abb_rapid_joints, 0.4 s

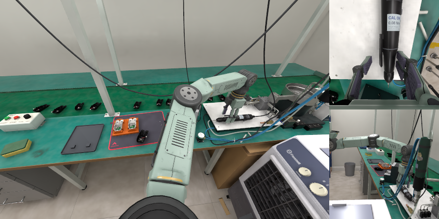R joints 14 101 100 58 76 88 19, 716 -443 33, 0 1 -100, -100 -1 0, 60. Torso joints 597. Base. Camera 240 -10 544, 75 -9 -66, -12 -99 0
MoveAbsJ [13.7,100.7,99.9,57.8,75.8,87.9,19.3], vmax, fine, tool0;
g_MoveTo 59.7;
Set_torso [597.2];
Set_base [0.0,0.0,0.0];

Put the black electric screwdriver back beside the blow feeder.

MoveAbsJ [10.7,105.3,97.1,68.8,73.2,89.6,11.1], vmax, fine, tool0;
g_MoveTo 61.9;
Set_base [0.0,0.2,0.0];
